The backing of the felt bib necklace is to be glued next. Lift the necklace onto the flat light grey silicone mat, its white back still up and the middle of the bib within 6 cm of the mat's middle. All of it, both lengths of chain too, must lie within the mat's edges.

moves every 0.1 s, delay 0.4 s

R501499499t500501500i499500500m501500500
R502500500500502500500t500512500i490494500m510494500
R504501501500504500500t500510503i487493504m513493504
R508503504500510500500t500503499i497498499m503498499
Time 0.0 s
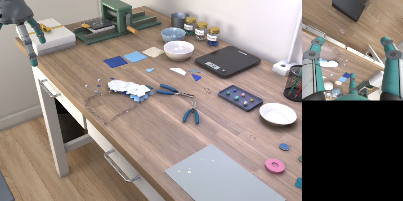C535 R411601455500600500440500580142t500418647i571541647m429541647e389508385

R513505507500516500500t500500499i499499499m501499499
R519507510500523500500i501501498m499501498
R524509512500530500500t500502500i499499499m501499499
R528511514500535500500t500506501i492496501m508496501
R530512515501538500500t500520502i475486502m525486502
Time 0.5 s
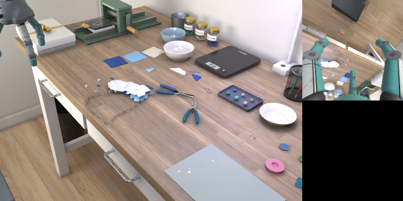C535 R412601455500600500443500582126t500427648i561535649m439535649e389508386

R531513516501539500500t500507500i492495501m508495501
R532513516500539500500t500495498i508504498m492504498
R532513516500539499500t500489498
R532513516500539499500
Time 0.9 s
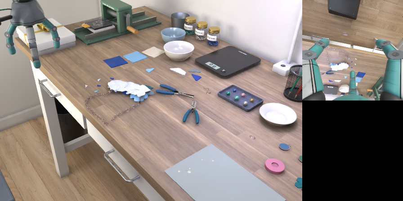C535 R419604459500600500472500596124t500429647i560534647m440534647e393509392

R532512516501539499500
R531512516501539500500
R531512516501540500500
R531513516500540500500
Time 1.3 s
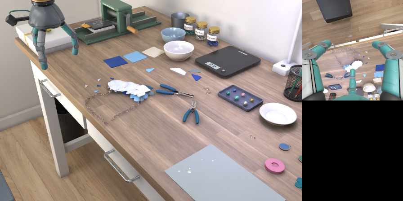C535 R429608465499600500517501599117t500432647i557533647m443533647e399513401

R531513516500540499500
R531513516500539499500
R531512515500539499500
R532512515501539500500
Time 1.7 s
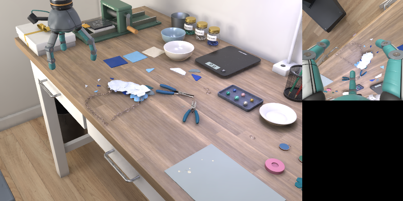C535 R439613471500600500559500581124t500430647i561535646m439535646e405517408

R531512515501539500500
R532513516501539500500
R531513516500539499500
R531513516500540499500
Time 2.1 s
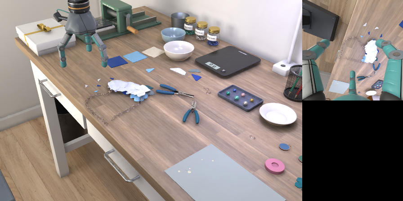C535 R450617476500600499589500546124t500430646i561535646m439535646e412522415

R531514516500540499500
R531516516501539499500
R530520515501538500500
R530525515501538500500
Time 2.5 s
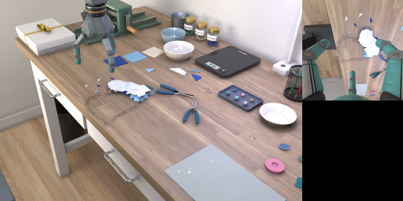C535 R460622482500600500600500502124t500430646i561535646m439535646e420529422

R527528513500535500500
R523529512500530499500
R518524509500522499500
R512517505501516499500
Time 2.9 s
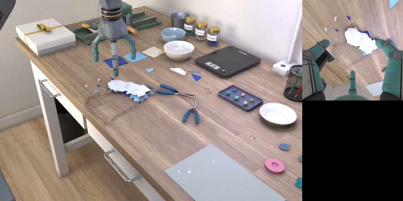C535 R471628488500600500591500458124t500430646i561535646m439535646e427538428

R507510502
R503504501
R501501500
R500499499500501500500
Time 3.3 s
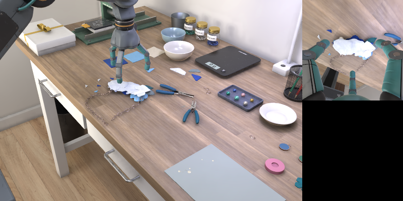C535 R479637492500600499569500428124t500430646i561535646m439535646e434549433

R500499499
hold
hold
hold
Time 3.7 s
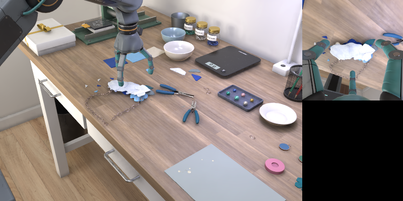C535 R481640493500600500563500423124t500430646i561535646m439535646e435551434

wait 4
R500503499
R500508500
R500516500
R500522501
R500524501
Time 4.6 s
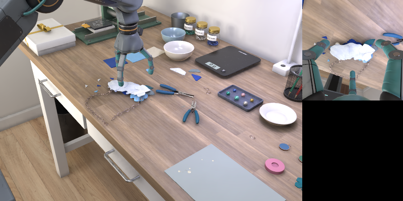C535 R481640493500600500563500422124t500430646i561535646m439535646e435552435

R500523500500501500500
R500517500
R500512499
hold
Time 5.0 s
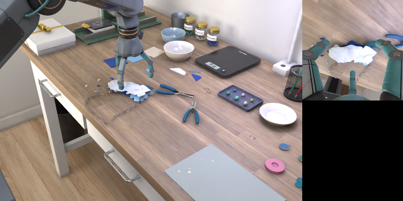C535 R481645494500600500563500422124t500430646i561535646m439535646e436554436

hold
hold
Rt500509500i494497500m506497500
R500499499t500515500i489494500m511494500
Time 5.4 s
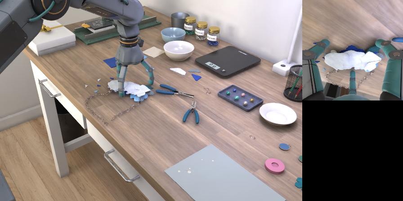C535 R481651494500600499562500422124t500430646i561535646m439535646e437557437

Ri489494500m511494500
Rt500506500i489494500m511494500
Rt500502500i489494500m501500500
Rt500502500i488494500
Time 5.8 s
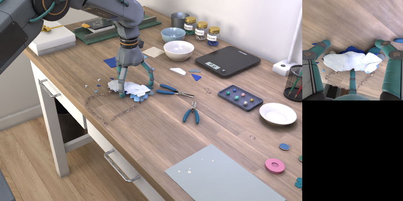C535 R481652494500600499562500422116t500435647i558533646m442533646e437557437

Rt500505500i488494500
Rt500508500i488495500
Rt500508500i489495500m503500501
Rt500506500m503500501
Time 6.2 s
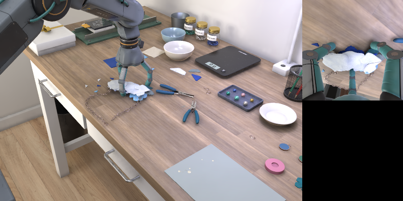C535 R481652494500600499562500422099t500445647i549527646m447529646e437557437

Rt500499500i497500500m506498501
Rt500501499i493498499m512495501
Rt500505499i488496499m517492501
Rt500507499i487495498m517492501
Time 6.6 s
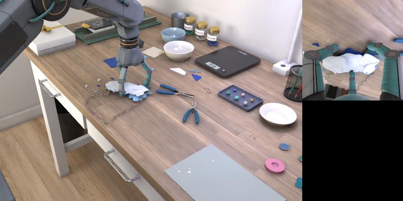C535 R481652494500600500562500422092t500453647i544523647m443531646e437557437

Rt500507499i485495498m518493500
Rt500506500i484495498m518494500
Rt500508499i488496498m515493498
Rt500508499i491497499m514492498
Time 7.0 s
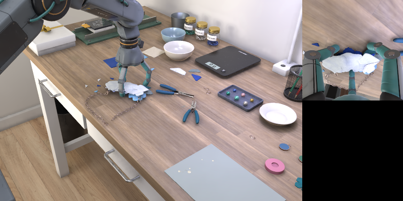C535 R481652494500600499562500422088t500456646i545522647m445528646e437557437

hold
hold
hold
Ri493499499m512492499
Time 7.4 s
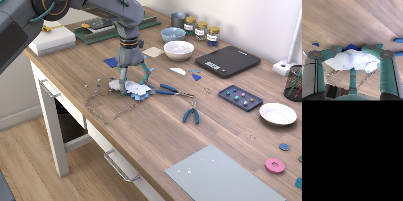C535 R481652494500600499562500422068t500462646i531516645m455527647e437557437

Rt500505499i495499499m510493499
R499499498t500504499i496500499m509493499
Rt500503500i497500500m508494500
Ri498501500m507494500
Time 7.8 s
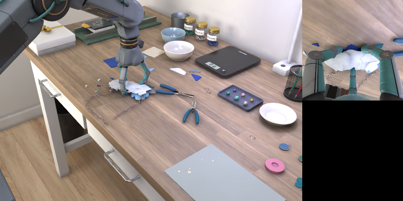C535 R481652494500600499562500422066t500462646i530515645m456527646e437557437

R500498498t500502500
Ri499501500m505495500
Rt500501500i500502500m505496500
R500499499m504496500
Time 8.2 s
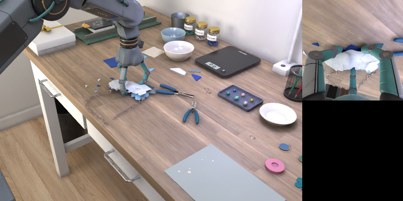C535 R481652494500600500562500422066t500462646i530515645m456527646e437557437

hold
hold
Rm505496499
Rt500503499i498501500m507495499
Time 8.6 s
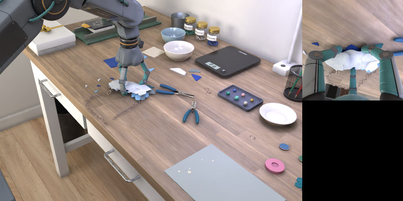C535 R481652494500600499562500422067t500462646i530516646m456527647e437557437

R500497499t500504499i498500500
R500495499m507494500
R500489498
R499482496
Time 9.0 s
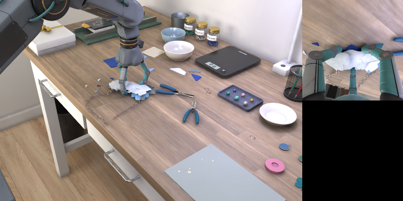C535 R481652494500600499562500422067t500461646i530516645m456527647e437557437

R499471494
R499460491
R499449489
R499441486
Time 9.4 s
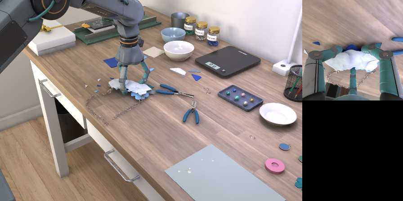C535 R481650493500600499562500422067t500462646i530516646m456527647e437556437

R498435485
R498431484
R498429483
R499429483
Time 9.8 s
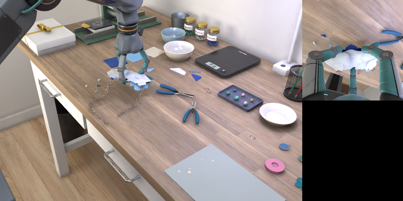C535 R481637491500600500562500422066t500462646i530516646m456527647e435550433

R499432483
R499437485
R498446487
R498456489
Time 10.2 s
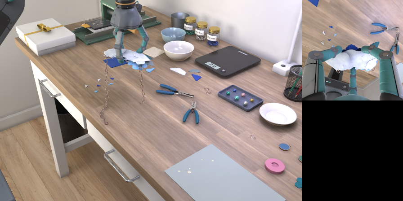C535 R481614486500600500562500422066t500462646i530516646m456527647e431540427

R499468491500500500500
R500478494
R500488496
hold
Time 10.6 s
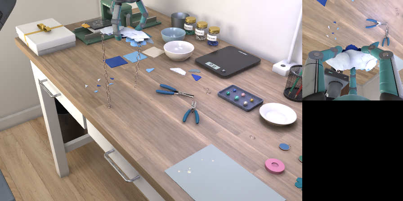C535 R480594481500600500562500422066t500462646i530516646m456527647e429535422

hold
R500498499
hold
hold
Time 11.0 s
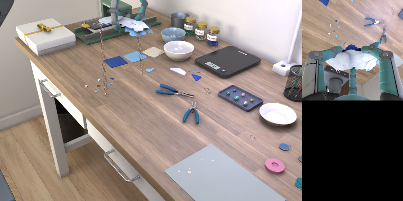C535 R480587480500600500562500422066t500462646i530516646m456527647e429533421

hold
hold
hold
hold
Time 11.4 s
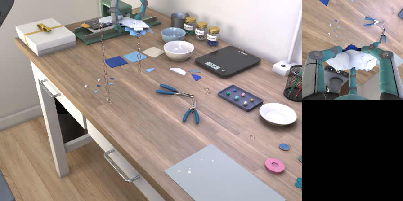C535 R480587480500600500562500422066t500462646i530516646m456527647e429534421

hold
hold
hold
hold
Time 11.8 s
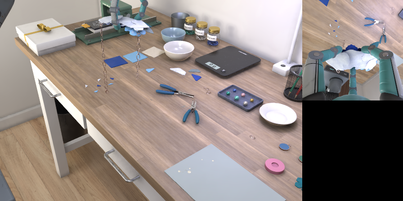C535 R480587480500600500562500422066t500462646i530516646m456526647e429534421

hold
hold
hold
hold
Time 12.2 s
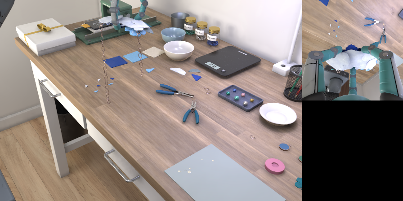C535 R480587480500600500562500422066t500462646i530516646m456526647e429534421

hold
hold
hold
hold
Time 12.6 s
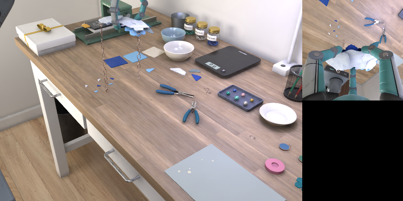C535 R480587480500600500562500422066t500462646i530516646m456526647e429534421

hold
hold
hold
hold
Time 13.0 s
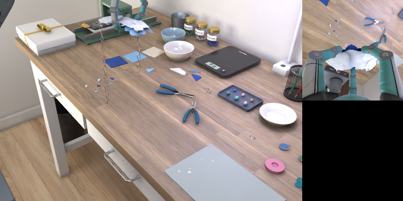C535 R480587480500600500562500422066t500462646i530516646m456526647e429534421

hold
hold
hold
hold
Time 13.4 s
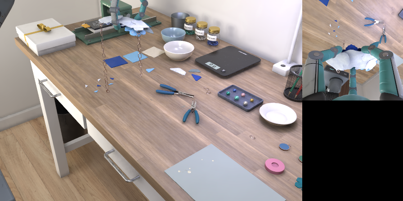C535 R480587480500600500562500422066t500462646i530516646m456526647e429534421

hold
hold
hold
R500499497500498500500
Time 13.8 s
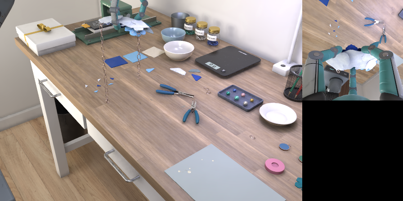C535 R480587480500600500562500422066t500462646i530516646m457526647e429534421

R502499494500496500500
R504498489500492500500
R507498484500488500500
R510498479500483500500
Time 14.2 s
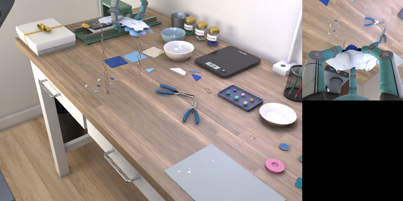C535 R480587480500600500562500422066t500462646i530516646m457526647e429534421

R512498474500479500500
R515498468500474500500
R517497463500470500500
R519497458500465500500
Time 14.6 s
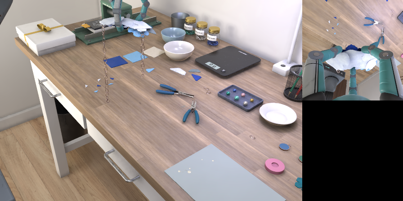C535 R482587476500600500570500428066t500462646i530516646m457526647e429532419

R521497455500463500500
R522497453500461500500
R522497453500461500500
R522497453499460500500
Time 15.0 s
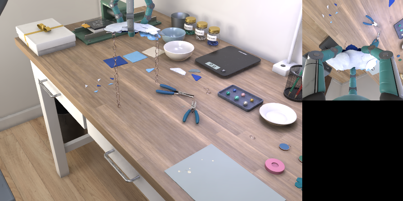C535 R487587466500600500588500453066t500462646i530516646m457526647e429529413

R522497453499460500500
R522497453499460500500
R522497453500461500500
R522498453500461500500
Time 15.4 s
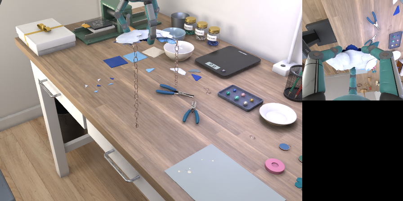C535 R495586451500600501600500496066t500462646i530516646m457526647e431526405

R522498453500460499500
R522497453499460499500
R522497453499460499500
R523497453499460500500
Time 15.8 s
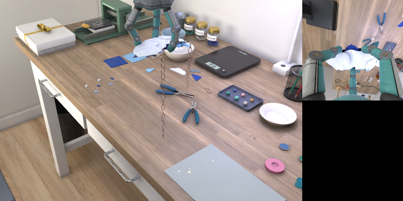C535 R502585435500600500591500541066t500462646i530516646m457526647e433524398

R522498453500461500500
R522501455500463500500
R521504456500465500500
R521510459499469500500
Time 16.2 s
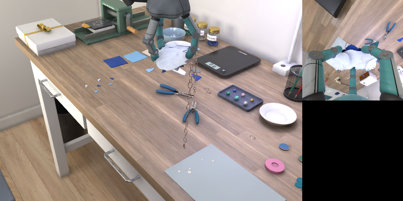C535 R510585420500600500563500577066t500462646i530516646m457526647e436524391

R521516461499473500500
R520523463500479499500
R520530465500483499500
R519537468500489500500
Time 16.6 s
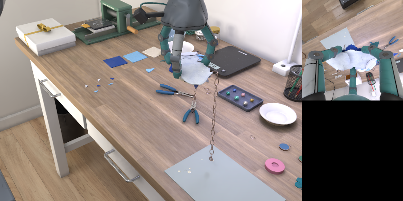C535 R517585404500600501526500597066t500462646i530516646m457526647e441526385

R519543472500493500500
R518548474
R516551476500498499500
R515552478
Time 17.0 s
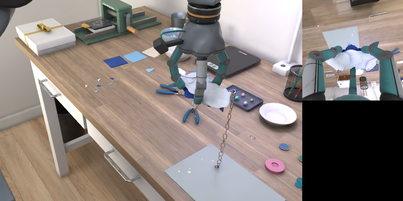C535 R524594392500600500501500600066t500462646i530516646m457526647e446529380

R512552482
R510551485
R508551489
R505549492
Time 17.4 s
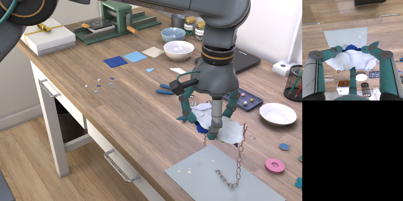C535 R531610384499600500496500600066t500462646i530516646m457526647e453535376

R503547495
R501542498
R499539499
R499532501
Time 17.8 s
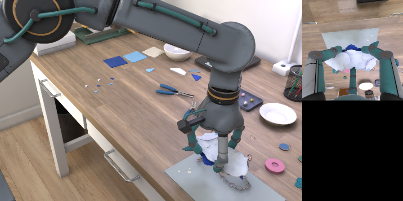C535 R534628379500600500496500600066t500462646i530515646m457526647e459541374

R498527501
R499520501
R499515500
R499510500
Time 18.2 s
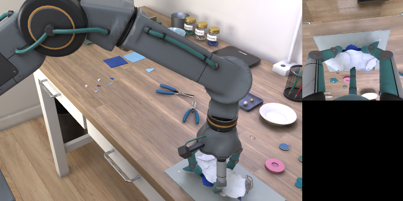C535 R535642378500600500496500600066t500462646i530515646m457526647e463546374

R499505500
R499502500
hold
hold
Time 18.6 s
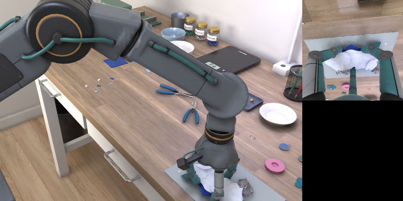C535 R535650378500600500496500600066t500462646i530515646m457526647e465549374

hold
hold
hold
hold
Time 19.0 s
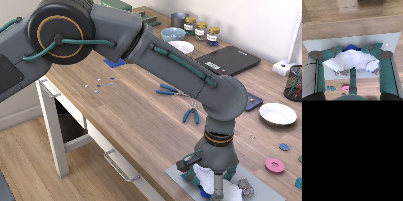C535 R535651378500600500496500600066t500462646i530515646m457526647e466550374

hold
hold
hold
hold
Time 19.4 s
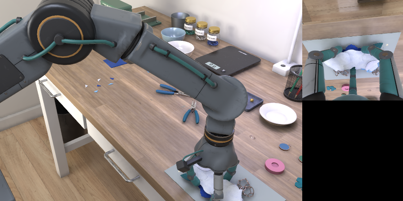C535 R535651378500600500496500600066t500462646i530515646m457526647e466550374

Rm507495499
Rt500499500i502503500m504496499
Rt500487501i513509502m497501500
Rt500477501i523515501m490504500
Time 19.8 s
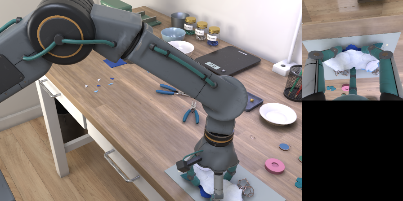C535 R535651378500600500496500600066t500462646i530515646m457526647e466550374

Rt500476500i524516501m488505500
Rt500481499i522516499m489505500
Rt500493499i509506498
Rt500499500i502501499m498501500
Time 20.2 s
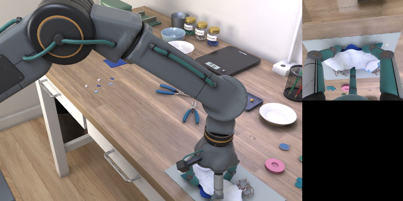C535 R535651378500600500496500600073t500457647i534517646m455527647e466550374

Ri498499500m501500500
R499497500t500501500
R499493500
R498484500
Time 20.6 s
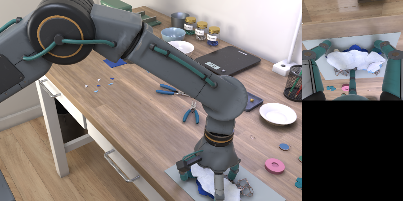C535 R535651378500600500496500600116t500434646i557533646m443533647e466550374

R496474500
R491463499
R485454499
R480449499
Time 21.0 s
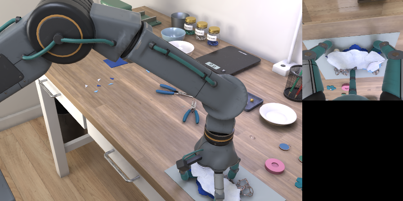C535 R535650378500600500496500600113t500436646i556532647m444532647e465550374

R477450499
R479459499
R484470499
R490482499
